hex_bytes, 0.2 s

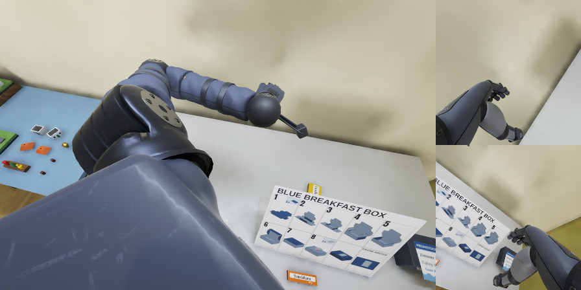R 487 438 -78, 5 100 3, 30 -4 95, 85, tips 15 -3 124, 21 97 126, 4 97 125, -12 98 122, -28 98 106. L 157 457 423, -5 93 37, -54 29 -79, 80, tips 15 0 125, 21 -94 126, 4 -94 125, -13 -95 121, -27 -94 107. Base. Head 57 58. Camera 815, 0 85 53, 100 0 0

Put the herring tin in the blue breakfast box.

8008008008008008001D38008008008008008008008008008008008008008008006669129A07297A467D2BB800800800800800800800800800800800800800800800800800800800800
